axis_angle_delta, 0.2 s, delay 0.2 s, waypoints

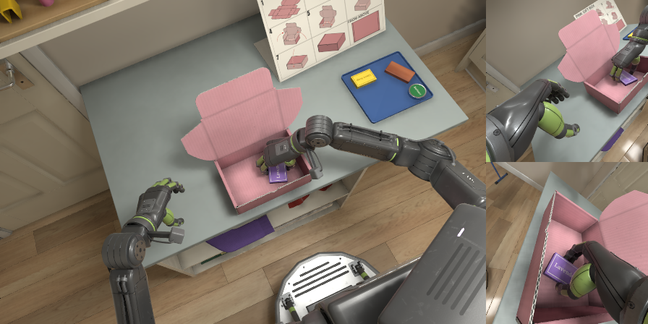R 472 45 867, 1 0 -100, 33 94 0, 50, tips 15 15 124, 24 80 125, 7 80 125, -10 43 56, -22 41 51. L 434 333 1028, 4 -28 -96, -93 33 -14, 62, tips 15 -8 124, 21 -85 126, 4 -86 125, -12 -85 121, -27 -88 109. Base. Camera 125 211 1867, 38 -7 -92, -40 -91 -9

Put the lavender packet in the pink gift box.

right position: 0.0 -0.1 0.1; rotation: -0.85 0.50 -0.19 0.3; gripper: 6.0; thumb: 0.0 -0.6 0.0; index: 0.0 0.6 0.0; middle: 0.0 0.6 0.0; ring: 0.0 0.0 0.0; little: 0.1 -0.1 0.0
left position: 0.1 0.0 0.0; gripper: 6.2; thumb: 0.0 0.0 0.0; index: 0.0 0.0 0.0; middle: 0.0 0.0 0.0; ring: 0.0 0.0 0.0; little: 0.0 0.0 0.0
base: 0.0 0.0 0.0
